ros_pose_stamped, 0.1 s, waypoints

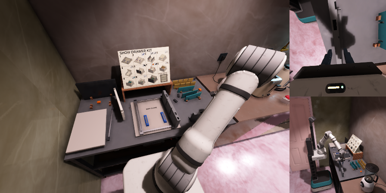R 360 -461 135, 0 1 -100, 100 -10 0, 38. Base. Camera 2 132 739, 68 -15 -71, -21 -98 0
pose: {position: {x: 0.3601, y: -0.4612, z: 0.1345}, orientation: {x: -0.741, y: -0.672, z: -0.003, w: 0.005}}
gripper: {position: 0.0376}
base: {forward: 0.0000, left: 0.0000, turn_left: 0.000}

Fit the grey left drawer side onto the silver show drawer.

pose: {position: {x: 0.3592, y: -0.4643, z: 0.1287}, orientation: {x: -0.738, y: -0.675, z: 0.000, w: 0.003}}
base: {forward: 0.0005, left: 0.0001, turn_left: -0.001}
